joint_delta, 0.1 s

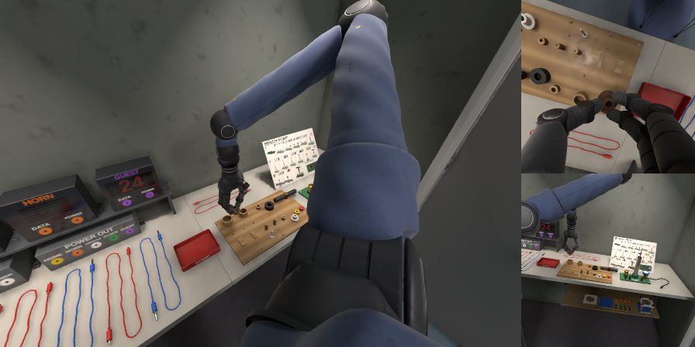R joints -19 123 3 132 -56 10 59, 504 -508 156, 0 -1 -100, 14 99 -1, 9, tips 0 -19 175, 15 16 178, -15 8 176. Torso joints 655. Base. Head -57 33. Camera 101 -86 700, 45 -70 -55, -84 -54 0

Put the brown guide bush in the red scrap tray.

R426527562505528486611491t500505498i500492497m500500501 B500500500
